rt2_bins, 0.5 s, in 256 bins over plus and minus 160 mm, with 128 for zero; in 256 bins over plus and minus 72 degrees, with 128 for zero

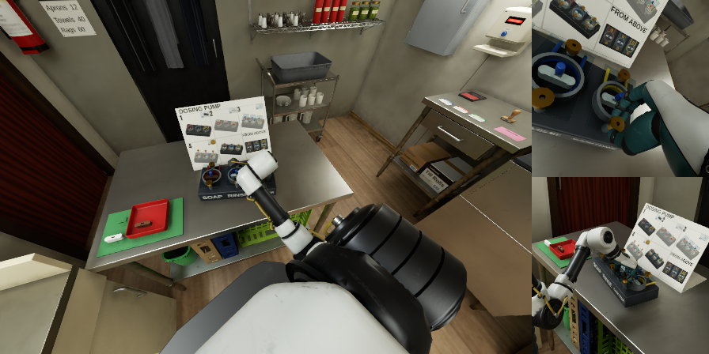R 425 -349 106, 0 1 -100, 70 -72 0, 18, tips 16 30 124, 24 62 125, 7 63 125, -10 42 56, -22 42 51. Base. Head -40 50. Camera 51 -52 683, 49 -41 -77, -64 -77 0

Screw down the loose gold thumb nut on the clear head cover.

0 128 128 128 128 128 48 247 128 128 128 128 128 128 128 128 128 128 128 128 128 128 128 128 128 128 128 128
